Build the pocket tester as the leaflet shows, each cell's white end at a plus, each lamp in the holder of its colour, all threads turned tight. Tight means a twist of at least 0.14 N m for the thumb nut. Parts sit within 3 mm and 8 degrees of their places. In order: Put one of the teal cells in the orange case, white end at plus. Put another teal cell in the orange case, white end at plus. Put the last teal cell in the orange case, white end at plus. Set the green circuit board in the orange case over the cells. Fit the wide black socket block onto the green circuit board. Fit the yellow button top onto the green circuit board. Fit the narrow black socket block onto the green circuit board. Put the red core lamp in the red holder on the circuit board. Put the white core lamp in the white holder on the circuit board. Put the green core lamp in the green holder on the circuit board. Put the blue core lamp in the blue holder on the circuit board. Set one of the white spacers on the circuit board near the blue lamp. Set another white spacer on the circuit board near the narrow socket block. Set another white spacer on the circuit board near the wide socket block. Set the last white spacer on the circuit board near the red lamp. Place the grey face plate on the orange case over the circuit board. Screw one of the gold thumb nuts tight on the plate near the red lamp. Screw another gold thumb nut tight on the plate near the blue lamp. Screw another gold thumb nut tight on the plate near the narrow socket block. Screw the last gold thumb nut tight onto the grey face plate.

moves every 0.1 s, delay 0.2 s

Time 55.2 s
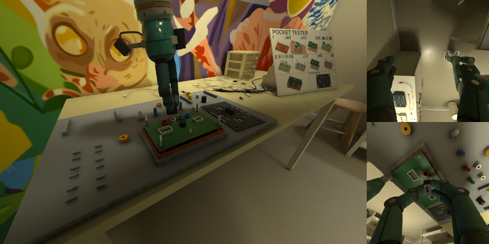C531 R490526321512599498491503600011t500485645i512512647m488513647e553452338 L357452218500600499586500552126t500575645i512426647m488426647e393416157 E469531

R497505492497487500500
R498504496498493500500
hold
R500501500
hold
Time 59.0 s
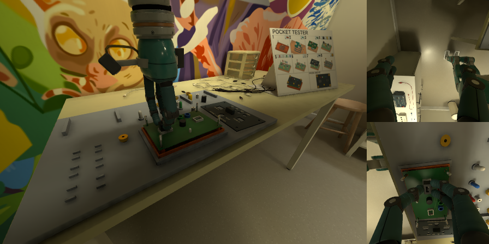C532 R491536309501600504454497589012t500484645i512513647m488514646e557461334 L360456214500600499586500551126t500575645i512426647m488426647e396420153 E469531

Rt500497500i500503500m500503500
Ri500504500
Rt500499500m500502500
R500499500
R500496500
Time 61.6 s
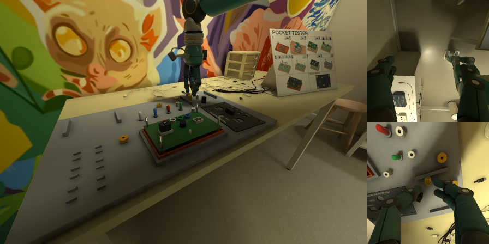C531 R506535373501600500472500596023t500480646i512519647m488520647e568457336 L357453218500600499586500551126t500575645i512426647m488426647e393416157 E469531

R499507500
R499508499
R500508499
R500507500
R500505501
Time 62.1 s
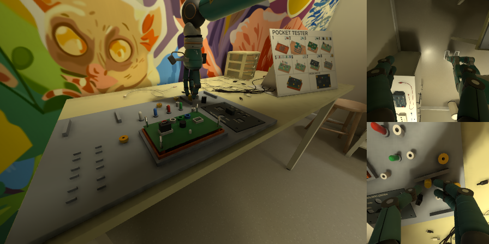C531 R506538372501600499472501596023t500480646i512519647m488520647e567458337 L357453218500600499586500551126t500575645i512426647m488426647e393416157 E469531

Rt500504500i500495500m500496500
R500501500t500505500i500494500m500495500
Rt500505500
Rt500505500i500494500m500495500
Rt500505500i500494500m500495500
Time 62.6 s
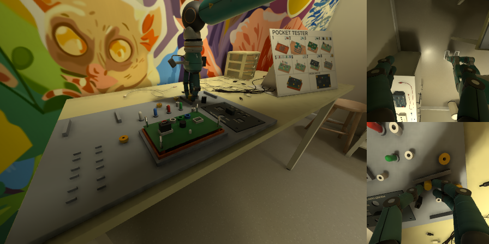C531 R506540372501600499472501596014t500484646i512514647m488516647e567459337 L357453218500600499586500551126t500575645i512426647m488426647e393416157 E469531

Rt500500499i500499499m500495500
Rt500499500m500495500
Rm500495500
Rm500495500
Rt500502500m500499500
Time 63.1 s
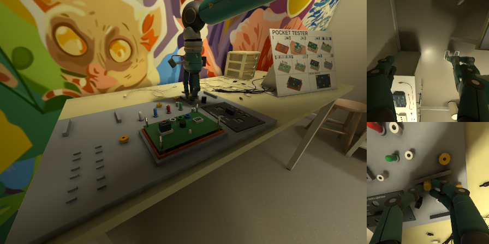C531 R506540372501600499472501596010t500484646i512514647m488509647e567459337 L357453218500600499586500551126t500575645i512426647m488426647e393416157 E469531

Rt500505498i500497499m500499499
Rt500506498i500496499m500499499
R500499500i500495499m500498499
R500498500
R500497500t500503499i500494498
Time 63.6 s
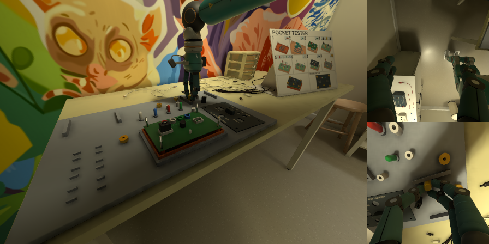C531 R506540372501600499472501596006t500487645i512514647m488506646e567459337 L357453218500600499586500551126t500575645i512426647m488426647e393416157 E469531

R500494500
R500491500
R500489500
R500489500
R500492499
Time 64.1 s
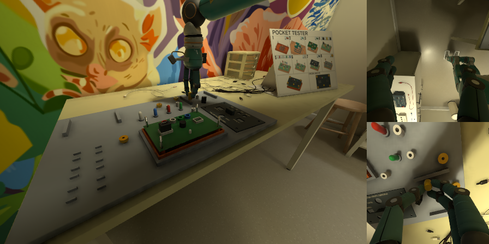C531 R506536373501600499473501596005t500487645i512514647m488505646e568458337 L357453218500600499586500551126t500575645i512426647m488426647e393416157 E469531

R500495500
hold
R500499500
hold
hold
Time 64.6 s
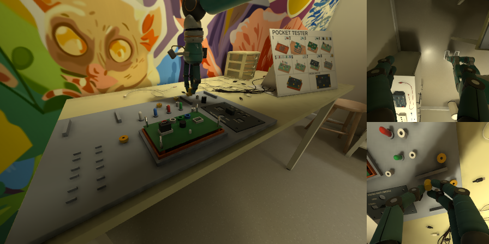C531 R506533372501600499472501596005t500487645i512514647m488505646e568457336 L357453218500600499586500551126t500575645i512426647m488426647e393416157 E469531

hold
R500498500
R500496500500501500500
R500494497
R500492493500502500500
R499489483500505500500
R499488472500508500500e511486496
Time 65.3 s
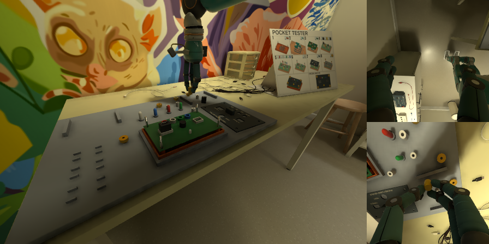C531 R506531371501600499474501596005t500487645i512514647m488505646e569455336 L357453218500600499586500551126t500575645i512426647m488426647e393416157 E469531

R498489459500512500500e514487495
R498491449500515500500e513490495
R498495445500516500500
R497497445500516500500
R497500445500516500500
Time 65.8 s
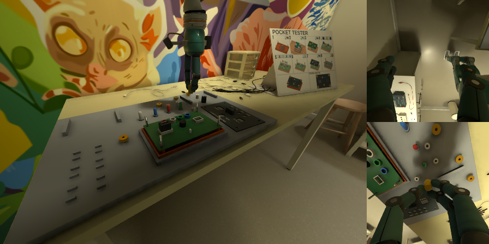C531 R505525351501600501494500600005t500487645i512514647m488505646e576449334 L357452218501600499586500551126t500575645i512426647m488426647e393416157 E469531

R497501445500516501500
R498504447500515501500
R498506452500514500500
R498507464499511500500e486503504
R499507477499508500500
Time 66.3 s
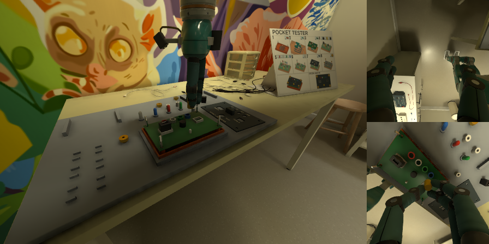C531 R504525324500600502521498598005t500487645i512514647m488505646e575450334 L357453218500600499586500551126t500575645i512426647m488426647e393416157 E469531

R499506488
R500506494499502500500
R500503498
hold
R500500500
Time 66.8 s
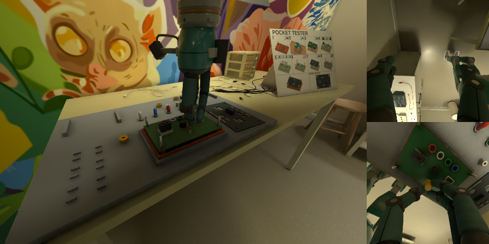C531 R503529311501600501533498594005t500487645i512514647m488505646e570452336 L357453218500600499586500551126t500575645i512426647m488426647e393416157 E469531

Rt500502499i500493497
hold
hold
R500502500501500500500
R499504500
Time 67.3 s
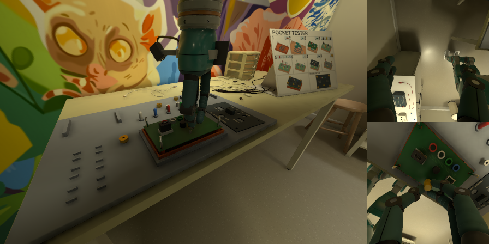C531 R503529311501600501533499594006t500486645i512513646m488505646e571452336 L357453218500600499586500551126t500575645i512426647m488426647e393416157 E469531

R499504499
R500503500
R500503500
R500503500
R500503500
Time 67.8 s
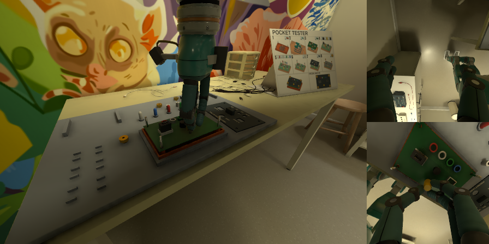C531 R503531311501600502533498594006t500486645i512513646m488505646e570453336 L357453218500600499586500551126t500575645i512426647m488426647e393416157 E469531

R500503500
hold
hold
R500500500
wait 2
R500502500
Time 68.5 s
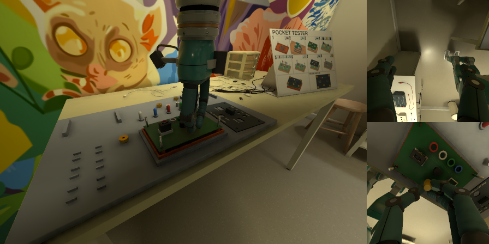C531 R503532311501600502533498594006t500486645i512513646m488505646e570454336 L357453218500600499586500551126t500575645i512426647m488426647e393416157 E469531

R500503500
R500503500
R500502500t500503499i500496499
Rt500501500i500499500
Rt500499500i500501500m500501500
Rt500498500i500502500m500503500
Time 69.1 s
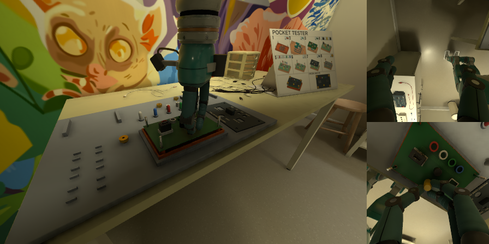C531 R503533311501600502533498594006t500486645i512513646m488505646e570455336 L357453218500600499586500551126t500575645i512426647m488426647e393416157 E469531

Rt500496500i500503500m500504500
Rt500495500i500504500m500505500
Rm500510501
Rt500499500m500509501
Rm500507501
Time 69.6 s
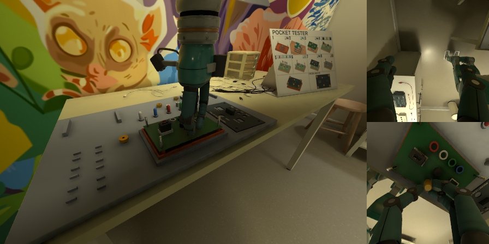C531 R503533311501600502533498594013t500482646i512516647m488509646e570455336 L357453218500600499586500551126t500575645i512426647m488426647e393416157 E469531

hold
Rm500502500
R500497500
R500491501
R501483503
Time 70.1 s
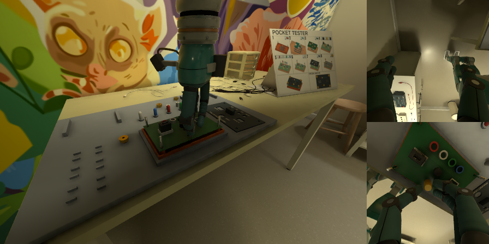C531 R503533311501600502533498594020t500481646i512518647m488518647e569455336 L357453218500600499586500551126t500575645i512426647m488426647e393416157 E469531

R503478508500502500500t500501500i500499500m500499500
R507480525500505499500
R511484542500508500500
R514492553499511500500
R516499559499512500500
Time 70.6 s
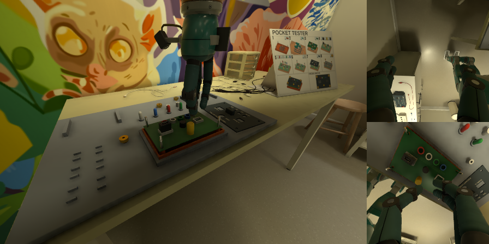C531 R506523322501600502540498592019t500482646i512517647m488518646e577448333 L357453218501600499586500551126t500575645i512426647m488426647e393416157 E469531

R516506561499513500500e513498495
R516510561500513500500
R516514558500512500500
R515517554500511500500
R511518541500508500500
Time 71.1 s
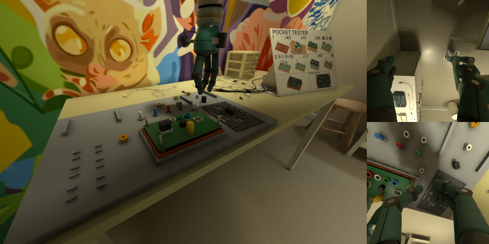C531 R515526355501600499561500579018t500482646i512517647m488517646e582449331 L357452218500600499586500551126t500575645i512426647m488426647e393416157 E469531

R507516527501505500500
R503513514501503500500
R501509505
R501504501
R500501500
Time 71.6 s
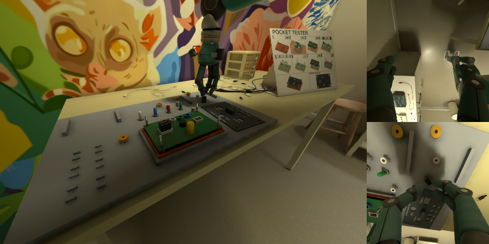C531 R519534368501600499568500573018t500482646i512517647m488517646e579453333 L357452218500600499586500551126t500575645i512426647m488426647e393416157 E469531

hold
hold
R500502500500499500500
R500505501500497500500
R500507501
R500508500
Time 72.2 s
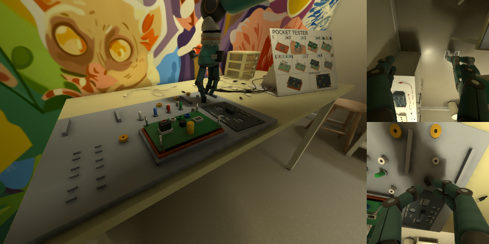C531 R519535368501600499567500574018t500482646i512517647m488517646e579454333 L357452218500600499586500551126t500575645i512426647m488426647e393416157 E469531

R500508499
R500507500
R500505500
Rt500504500i500496500m500496500
R500501500t500505500i500495500m500495500
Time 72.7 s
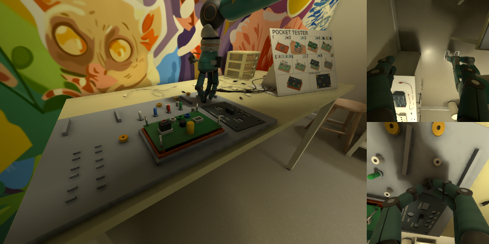C531 R519539369501600499566500575018t500482646i512517647m488517646e579456333 L357452218500600499586500551126t500575645i512426647m488426647e393416157 E469531

Rt500505500i500495500m500495500
Rt500505500i500495500m500495500
Rt500505500i500495500m500495500
Rt500501500i500499500m500495500
Rm500495500
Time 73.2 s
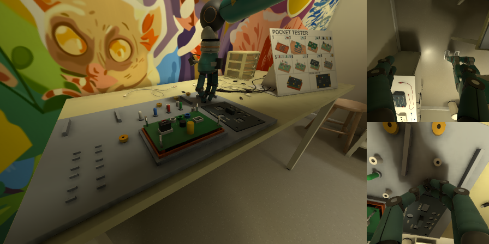C531 R519540368501600499566500575007t500488646i512512647m488511647e579456333 L357452218500600499586500551126t500575645i512426647m488426647e393416157 E469531

Rm500495500
Rt500505498i500495498m500499499
Rt500508497i500493498m500498498
Rt500508497m500498498
R500498500i500492498
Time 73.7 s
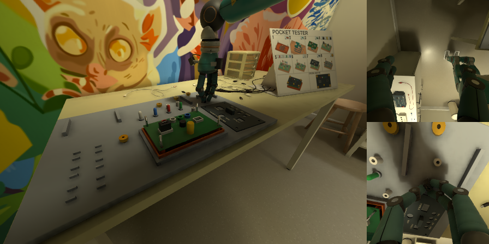C531 R519540369501600499566500575004t500488646i512512647m488506647e579456333 L357452218500600499586500551126t500575645i512426647m488426647e393416157 E469531

R500495500500499500500i500492497
R499490499t500505498
R499485496499498500500i500491496
R497477487498493500500
R495471477497488500500e506484496
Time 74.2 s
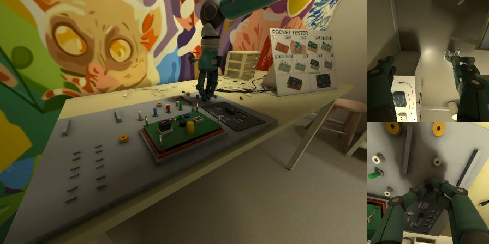C531 R518536368501600499565500576001t500490645i512512648m488504645e579454333 L357452218500600499586500551126t500575645i512426647m488426647e393416157 E469531

R492471465496482501500
R490476455495477501500
R489484450494474502500
R488492449493473503500
R488502450494474503500
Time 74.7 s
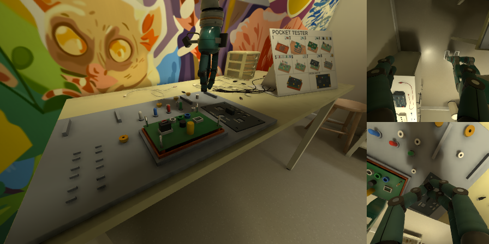C531 R515523353500600494542506590001t500490645i512512647m488504645e583448331 L357453218500600499586500551126t500575645i512426647m488426647e393416157 E469531

R489509454494476503500
R492515466495483503500
R495517479497490502500
R498515490499495501500e496504502
R499510497499498500500
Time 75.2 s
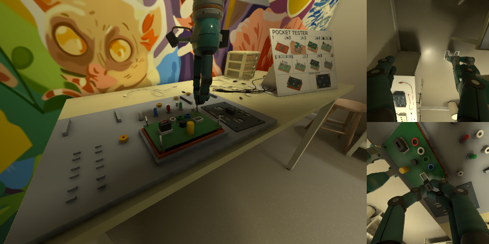C531 R509526327500599483497517598001t500490645i512512647m488504645e581451332 L357453218501600499586500551126t500575645i512426647m488426647e393416157 E469531

R499505500
hold
hold
hold
R501500500503502502500
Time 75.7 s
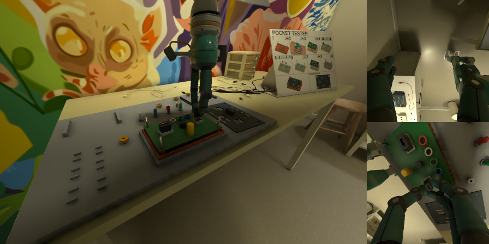C531 R508530325500598482494518598001t500490645i512512647m488504645e580452332 L357453218501600499586500551126t500575645i512426647m488426647e393416156 E469531

R501501499505504504500
R501501498505504504500
R501501499504503504500
R501502499503503503500
R500503499502502502500
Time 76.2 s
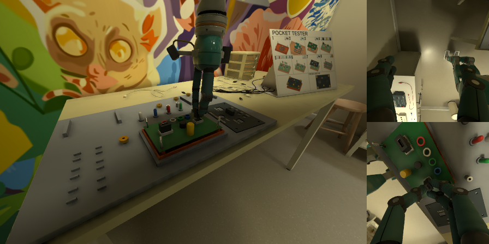C531 R509531325493599489498511599001t500490645i512512647m488504645e584451330 L357453218500600499586500551126t500575645i512426647m488426647e393416156 E469531

R500504500
R501504500501500500500
R500502500
hold
R500500501
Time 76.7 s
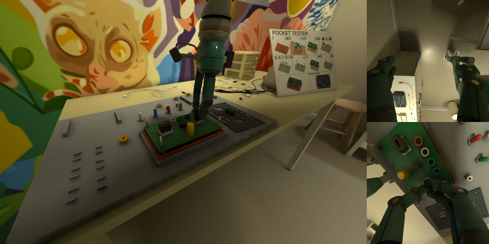C531 R509532325492599492500508600001t500490645i512512647m488504645e585452330 L357453218500600499586500551126t500575645i512426647m488426647e393416156 E469531

R500500502
R501500502
R501501502
hold
R500501501
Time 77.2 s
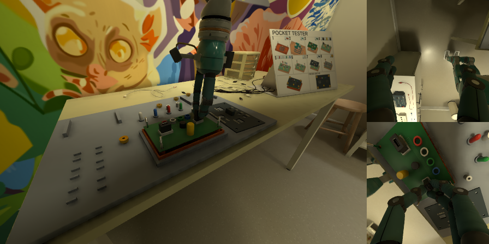C531 R509532325492599492500508600001t500490645i512512647m488504645e585452330 L357453218500600499586500551126t500575645i512426647m488426647e393416156 E469531

R500502500501500500500
R500503499502500500500
R499502498506500500500
R499502497509500499500
R500501497510500499500
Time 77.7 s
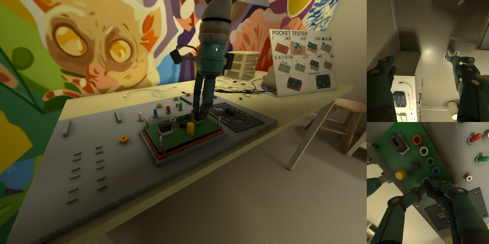C531 R509533325492600496500504600001t500490645i512512647m488504645e585452330 L357453218500600499586500551126t500575645i512426647m488426647e393416156 E469531

R500501497509500500500
R499500498505500500500
R500500499
hold
hold
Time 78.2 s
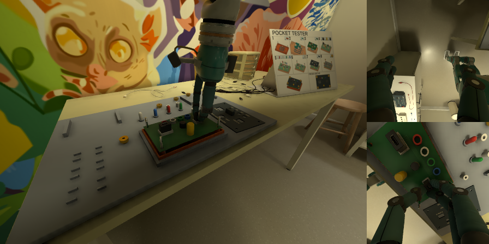C531 R509534324493599508500492600001t500490645i512512647m488504645e583453331 L357453218500600499586500551126t500575645i512426647m488426647e393416156 E469531

hold
R500501500
hold
Rt500503499i500493497
Rt500501500i500498499
Rt500499500i500501500m500501500
Rt500498500i500502500m500503500
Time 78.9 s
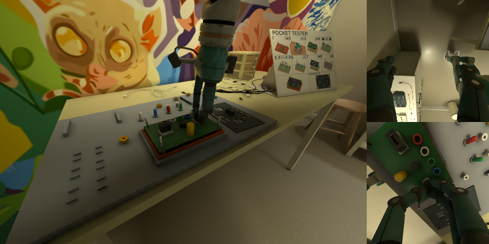C531 R509534324493599508500492600001t500490645i512512647m488504645e583453331 L357453218500600499586500551126t500575645i512426647m488426647e393416156 E469531

Rt500497500i500503500m500504500
Rt500496500i500504500m500505501
Rt500495500i500504500m500508501
Ri500502500m500508502
Ri500500499
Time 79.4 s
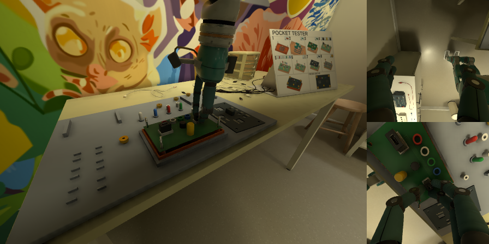C531 R509534324493599508500492600009t500486646i512516647m488508645e583453331 L357453218500600499586500551126t500575645i512426647m488426647e393416156 E469531

Rm500504501
hold
R500497500
R500492500500501500500
R498485502500503500500
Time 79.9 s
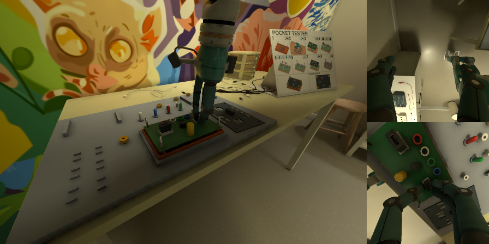C531 R509534324493599508500492600016t500483646i512516646m488516647e583453331 L357453218500600499586500551126t500575645i512426647m488426647e393416156 E469531

R494481506499506500500
R486482515498516500500e487492505
R477487524497525500500 Le500501501
R472495529496531499500
R470502531496533499500
